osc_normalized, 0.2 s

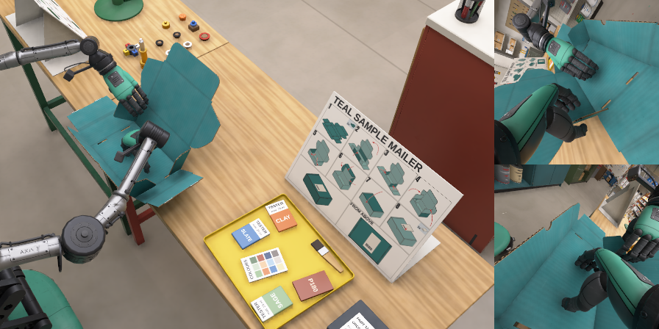R 605 -29 836, 0 1 -100, -9 100 1, 73, tips 16 2 124, 21 89 125, 4 90 125, -13 92 122, -28 93 108. L 684 122 888, 30 -2 -95, 5 100 -1, 38, tips 15 -20 124, 21 -73 125, 4 -73 125, -13 -74 122, -28 -76 109. Base. Camera 274 -984 2048, 38 48 -79, 79 -61 0

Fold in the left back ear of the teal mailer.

[0.000, 0.000, 0.000, 0.000, 0.000, 0.000, -0.49, 0.000, 0.000, 0.000, 0.000, 0.000, 0.000, 0.000, 0.000, 0.000, 0.000, 0.000, 0.000, 0.000, 0.000, 0.000, 0.000, 0.000, 0.000, 0.000, 0.000, 0.000, 0.36, 0.001, -0.012, 0.000, 0.000, 0.018, 0.000, 0.000, 0.017, 0.000, 0.000, 0.017, 0.000, 0.000, 0.017, 0.000, 0.000, 0.000, 0.000]
